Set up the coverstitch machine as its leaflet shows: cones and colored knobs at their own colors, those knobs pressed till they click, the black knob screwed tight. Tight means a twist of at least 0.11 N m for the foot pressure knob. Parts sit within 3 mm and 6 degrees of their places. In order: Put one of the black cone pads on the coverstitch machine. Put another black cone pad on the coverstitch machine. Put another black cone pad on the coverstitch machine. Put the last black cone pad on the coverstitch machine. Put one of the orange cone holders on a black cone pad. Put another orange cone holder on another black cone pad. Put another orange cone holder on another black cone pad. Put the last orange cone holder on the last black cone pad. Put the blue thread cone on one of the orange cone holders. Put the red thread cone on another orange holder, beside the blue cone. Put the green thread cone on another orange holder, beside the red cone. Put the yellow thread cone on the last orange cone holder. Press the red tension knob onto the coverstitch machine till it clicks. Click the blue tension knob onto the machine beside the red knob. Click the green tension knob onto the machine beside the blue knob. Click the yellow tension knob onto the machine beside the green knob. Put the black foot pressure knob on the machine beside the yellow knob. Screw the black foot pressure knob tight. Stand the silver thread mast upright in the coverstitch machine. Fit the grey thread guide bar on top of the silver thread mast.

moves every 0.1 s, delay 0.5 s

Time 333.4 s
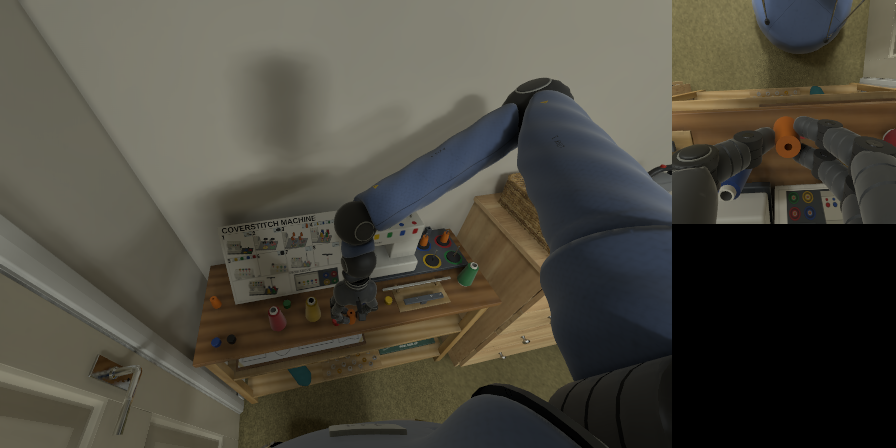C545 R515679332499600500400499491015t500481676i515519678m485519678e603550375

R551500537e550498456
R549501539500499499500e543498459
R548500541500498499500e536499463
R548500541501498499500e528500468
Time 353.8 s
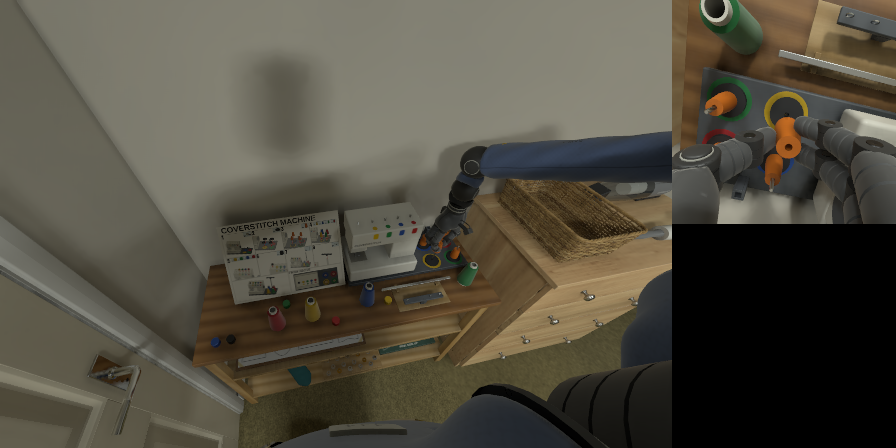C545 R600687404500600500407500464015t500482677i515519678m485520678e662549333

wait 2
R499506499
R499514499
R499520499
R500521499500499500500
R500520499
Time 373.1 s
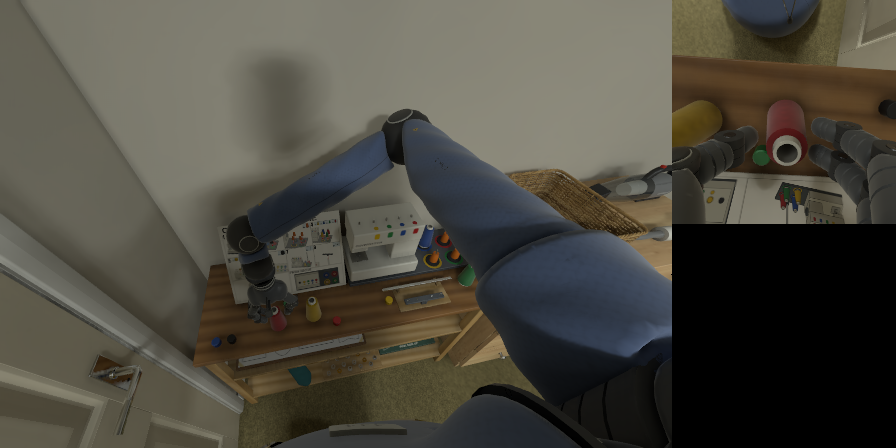C545 R451697341500600500402500480052t500462677i515537678m485537678e539567382

Rt500505500m500495500
Rt500505500i500496500m500495500
Rt500505500i500496500m500495500
Rt500505500i500496500m500495500
Rt500505500i500496500m500495500
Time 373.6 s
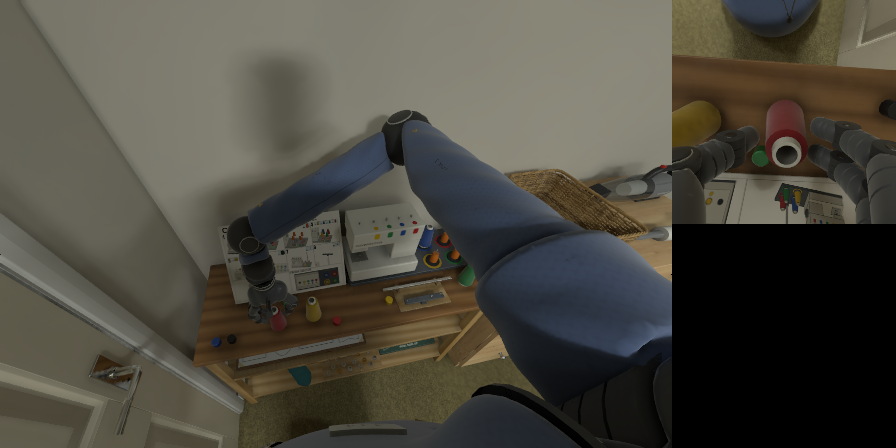C545 R451697341500600500402500480045t500466677i515533678m485533678e539567382

Rt500500499i500496501m500499500
Rt500503499i500499500m500498499
Rt500508497i500496498m500494498
Rt500513496i500493497m500491497
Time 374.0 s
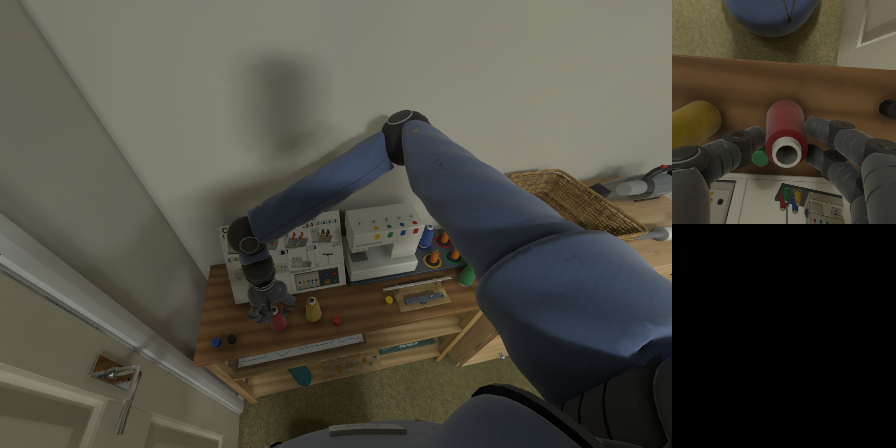C545 R451697341500600500402500480036t500471677i515529678m485529678e539567382

Rt500513496i500492497m500490497
Ri500492498
hold
R499495499
R499487499
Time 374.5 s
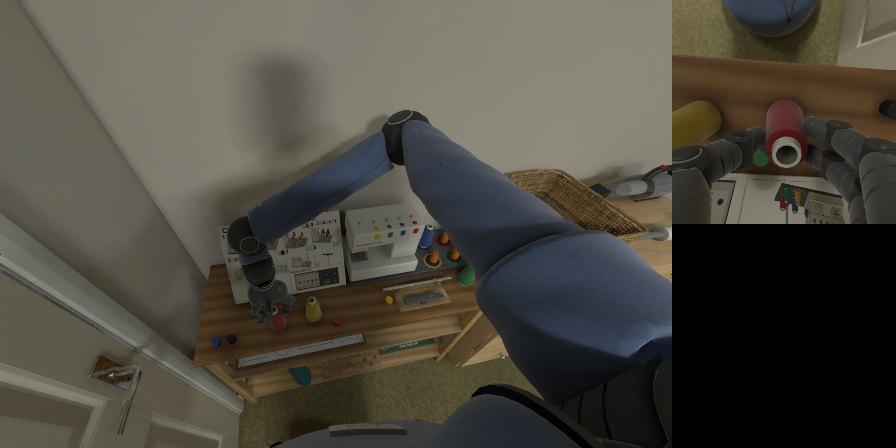C545 R451697341500600500402500480032t500473676i515527678m485527678e539567382

R499476502
R498466506500499500500
R499456511500498500500e507467502
R502447515500497499500e512458503
R514447515500496499500e525461502
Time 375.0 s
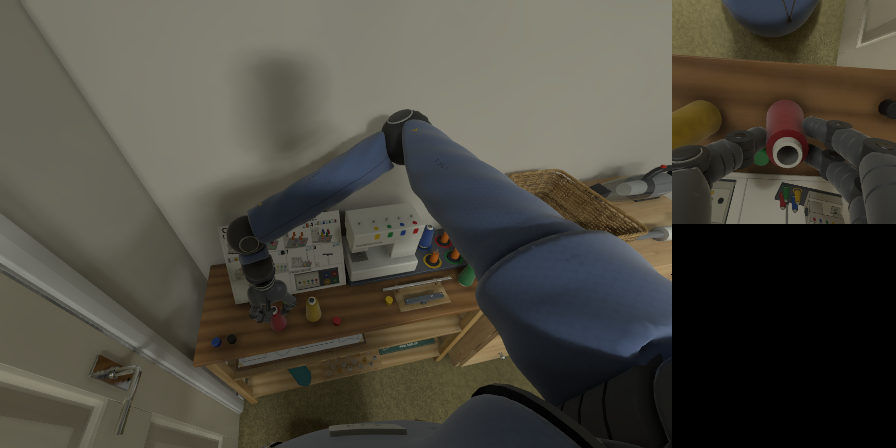C545 R451695341500600500402500480032t500473676i515527678m485527678e539566382

R535457513500496499500e546468502
R552470510500495500500e561476500
R561481507500495500500e567483497
R564491503499495499500e568491494
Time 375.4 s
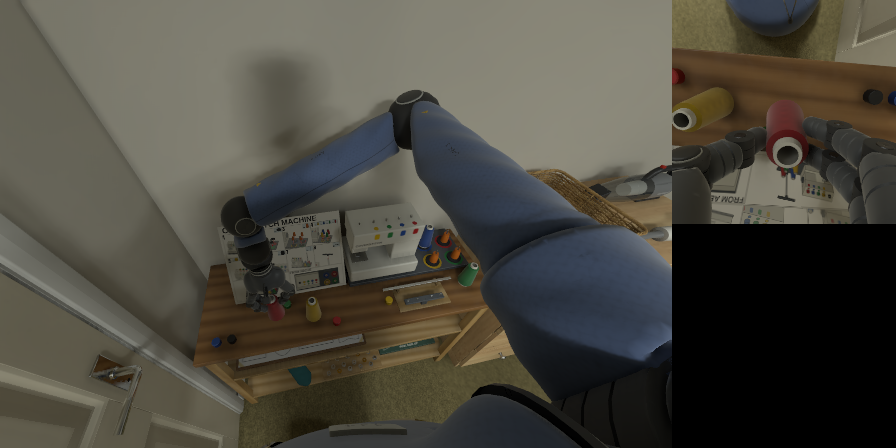C545 R451681344500600500402500478032t500473676i515527678m485527678e541558383

R564495501499494499500e568494490
R564495501500494499500
R565496500500494499500
R565496501500493499500
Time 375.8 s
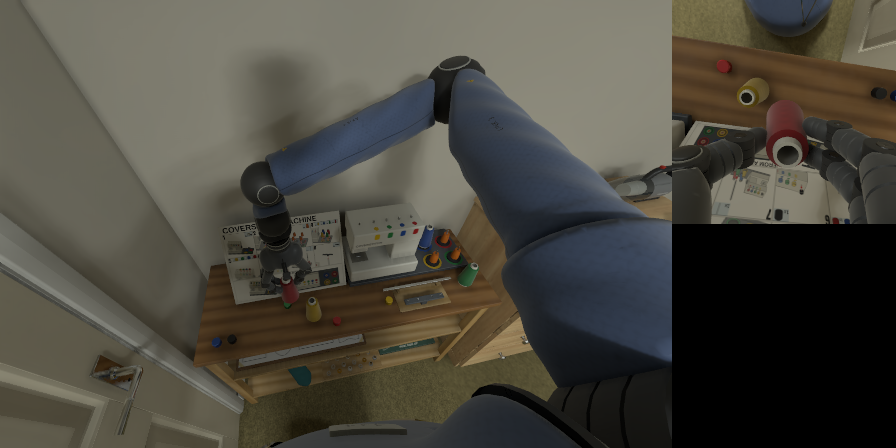C545 R471664350499600501404499471032t500473676i515527678m485527678e566541383

R565497501500493499500e571498472
R564496504500493499500e571496467
R563495508500493499500e571498462
R563496512500494499500e570501457
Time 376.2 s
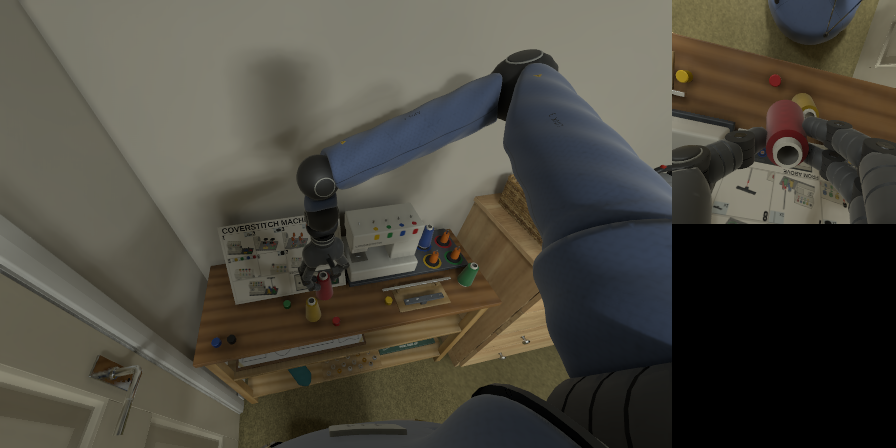C545 R498662351499600500407499462032t500473676i515527678m485527678e595539377

R561496517500494499500e564503455
R560496522500493498500e559503455
R558495528500493499500e551503455
R555496532500493499500e543503459
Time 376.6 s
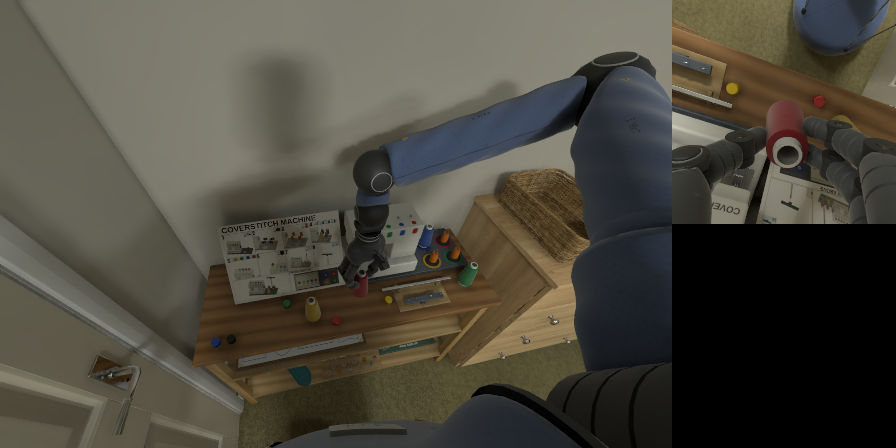C545 R526661353499600500412499452032t500473676i515527678m485527678e626538363

R553496536501493499500e534504464
R551495539501493499500e529504468
R551495539501494499500e522504473
R551495540501494498500e518503478
